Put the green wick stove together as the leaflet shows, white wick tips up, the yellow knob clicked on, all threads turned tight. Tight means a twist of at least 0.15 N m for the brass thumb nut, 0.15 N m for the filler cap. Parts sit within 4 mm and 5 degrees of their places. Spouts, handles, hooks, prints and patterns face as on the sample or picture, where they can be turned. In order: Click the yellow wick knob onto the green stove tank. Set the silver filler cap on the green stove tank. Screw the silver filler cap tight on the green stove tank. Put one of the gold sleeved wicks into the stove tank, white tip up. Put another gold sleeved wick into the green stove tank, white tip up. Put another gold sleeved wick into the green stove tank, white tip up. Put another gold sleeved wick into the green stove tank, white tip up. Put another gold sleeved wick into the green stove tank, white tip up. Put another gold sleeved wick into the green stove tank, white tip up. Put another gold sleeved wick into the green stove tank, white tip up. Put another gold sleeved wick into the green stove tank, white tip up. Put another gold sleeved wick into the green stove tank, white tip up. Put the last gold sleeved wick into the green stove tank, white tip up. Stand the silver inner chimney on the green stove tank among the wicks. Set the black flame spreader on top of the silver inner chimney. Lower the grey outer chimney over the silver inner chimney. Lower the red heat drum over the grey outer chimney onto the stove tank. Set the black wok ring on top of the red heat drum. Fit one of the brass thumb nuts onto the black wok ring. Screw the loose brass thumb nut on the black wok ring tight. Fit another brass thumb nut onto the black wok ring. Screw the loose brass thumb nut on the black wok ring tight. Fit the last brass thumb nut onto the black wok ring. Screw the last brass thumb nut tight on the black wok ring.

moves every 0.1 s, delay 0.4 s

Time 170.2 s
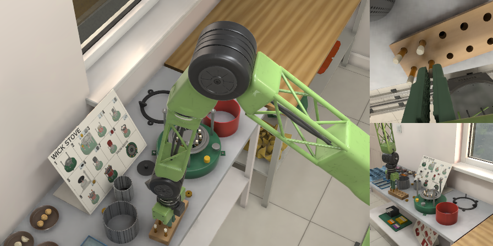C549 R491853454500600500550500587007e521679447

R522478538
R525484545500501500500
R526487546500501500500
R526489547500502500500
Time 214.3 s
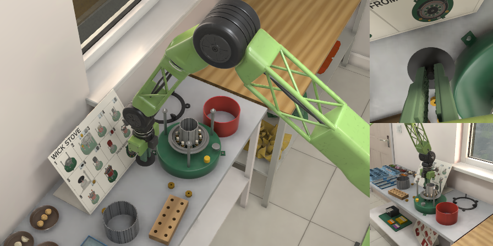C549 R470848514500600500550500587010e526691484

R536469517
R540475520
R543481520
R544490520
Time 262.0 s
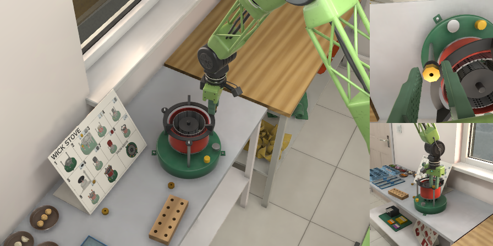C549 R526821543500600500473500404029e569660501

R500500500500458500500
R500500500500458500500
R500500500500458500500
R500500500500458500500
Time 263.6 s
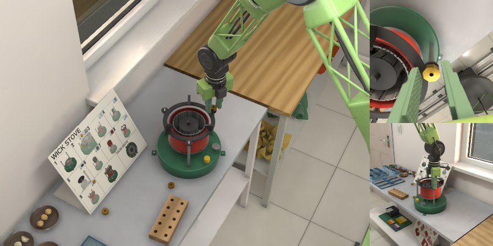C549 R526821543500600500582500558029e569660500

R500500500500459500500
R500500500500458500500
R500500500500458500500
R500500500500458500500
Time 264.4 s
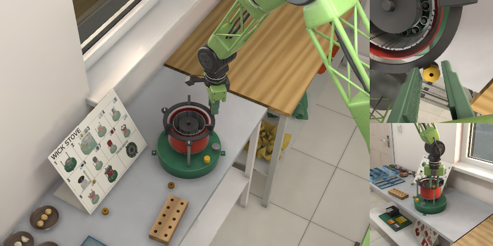C549 R526821543500600500472500596029e569660501

R500500500500458500500
R500500500500459500500
R500500500500459500500
R500500500500458500500
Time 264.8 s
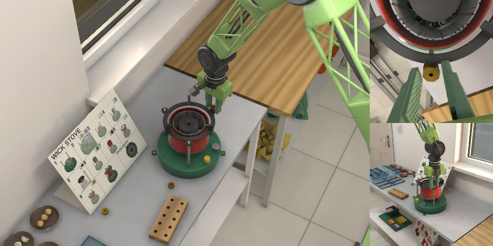C549 R526821543500600500422500562029e569660501

R500500500500458500500
R500500500500462500480
R500500500500475500500
R500500500500488500500
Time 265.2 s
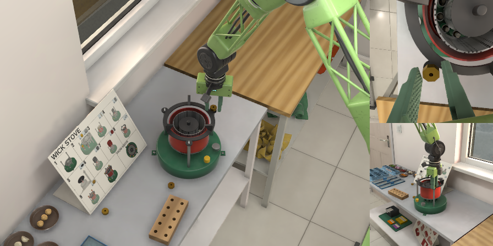C549 R526821543500600500400500506029e569660501

hold
hold
hold
hold
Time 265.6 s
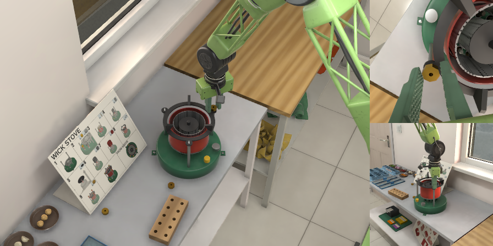C549 R526821543500600500411500455022e569660500

R500500500500517500500
R500500500500534500500
R500500500500541500500
R500500500500542500500
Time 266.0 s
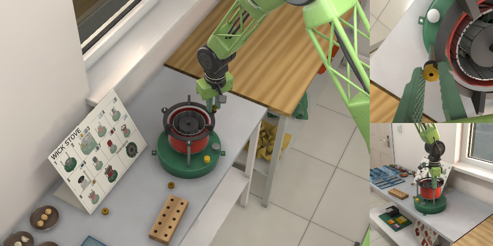C549 R526821543501600500412500452020e569660501

R500500500500542500500
R500500500500542500500
R500500500500541500500
R500500500501541500500
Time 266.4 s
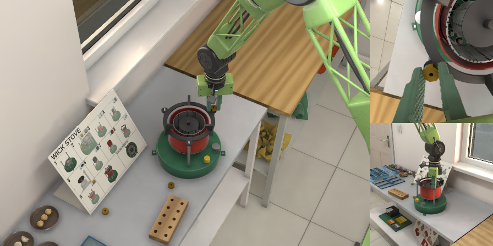C549 R526821543500600500400500497020e569660501

R499500500501542500500
R499500500500542500500
R499500500500541500500
R500500500500541500500
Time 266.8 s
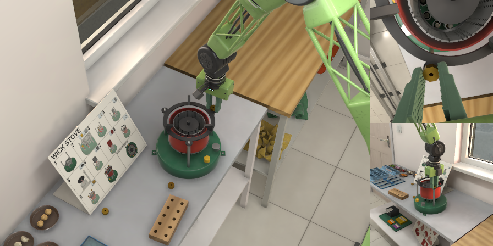C549 R526821543500600500417500555020e569660501

R499500500500542500500
R499500500500542500500
R499500500500542500500
R499500500500541500500
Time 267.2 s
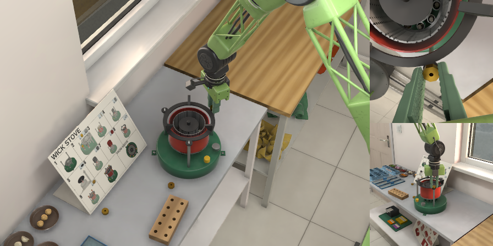C549 R526821543500600500464500593020e569660501

R499500500500541500500
R499500500500542500500
R499500500500542500500
R499500500500541500500
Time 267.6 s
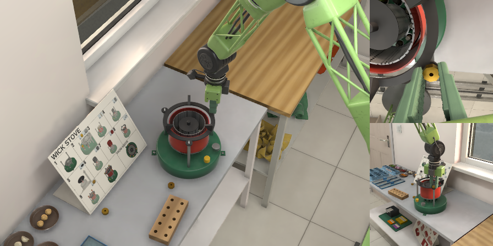C549 R526821543500600500525500597020e569660501

R499500500500541500500
R499500500500542500500
R499500500500542500500
R500500500500542500500
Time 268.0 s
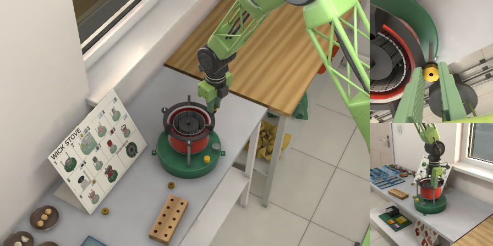C549 R526821543500600500576500565020e569660501

R500500500500541500500
R500500500500541500500
R500500500500542500500
R500500500500542500500
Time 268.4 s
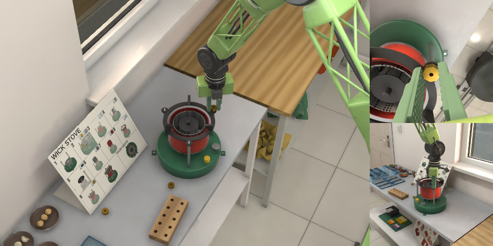C549 R526821543500600500600500509020e569660501

R500500500500541500500
R500500500500541500500
R500500500500542500500
R500500500500542500500
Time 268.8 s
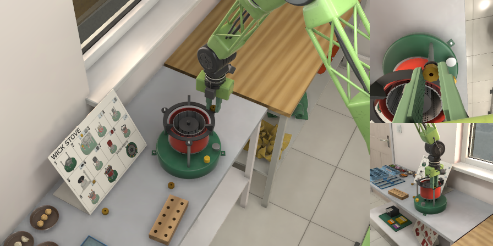C549 R526821543500600500583500444020e569660501

R500500500500542499500
R500500500500541499500
R500500500500540500500
R500500500500532500500
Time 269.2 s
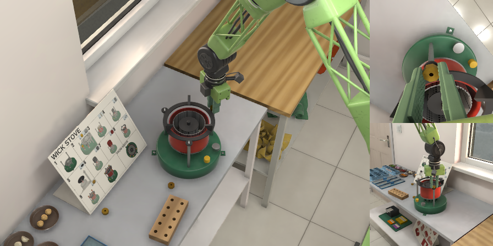C549 R526821543500600500542500409020e569660501

R500500500500520500510
R500500500500510500509
hold
hold
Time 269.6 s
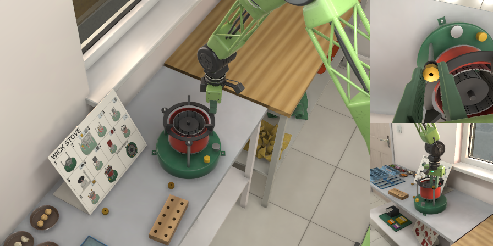C549 R526821543500600500484500401020e569660501

R500500500500498500500
R500500500500486500500
R500500500500470500500
R500500500500461500500
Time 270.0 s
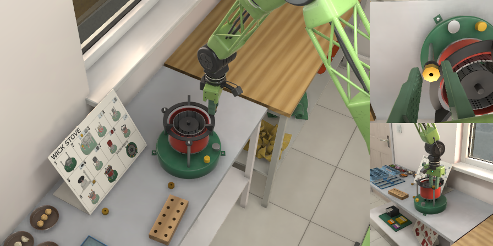C549 R526821543500600500471500404030e569660501

R500500500500459500500
R500500500500459500500
R500500500500458500500
R500500500500458500500
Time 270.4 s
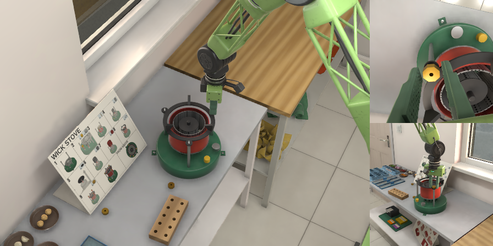C549 R526821543500600500500500400030e569660501

R500500500500459500500
R500500500500459500500
R500500500500459500500
R500500500500459500500
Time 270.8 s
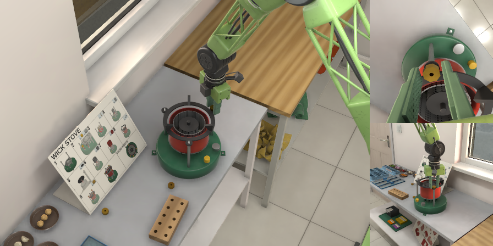C549 R526821543500600500558500418030e569660501

R500500500500459500500
R500500500500458500500
R500500500500458500500
R500500500500459500500
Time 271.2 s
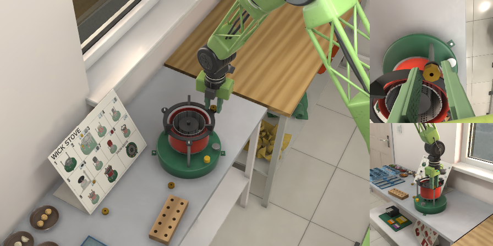C549 R526821543500600500594500466030e569660501

R500500500500459500500
R500500500500459500500
R500500500500459500500
R500500500500459500500
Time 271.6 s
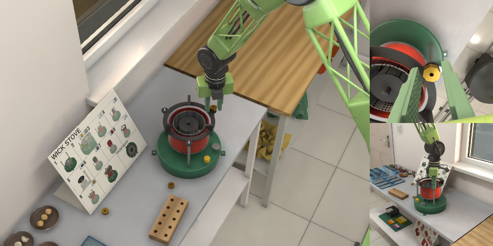C549 R526821543500600500596500526030e569660500

R500500500500458500500
R500500500500458500500
R500500500500459500500
R500500500500459500500
